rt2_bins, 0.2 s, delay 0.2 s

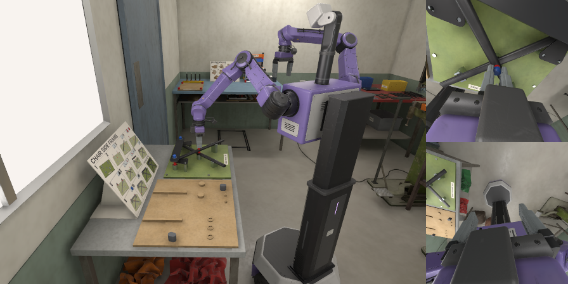R 354 -40 464, 0 0 -100, 0 -100 0, 94. L 421 452 99, 1 1 -100, 95 -32 0, 17. Base. Camera -743 992 702, 80 -43 -41, -47 -88 1

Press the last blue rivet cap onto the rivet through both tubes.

0 128 128 128 128 128 128 0 128 128 135 128 128 128 255 128 128 128
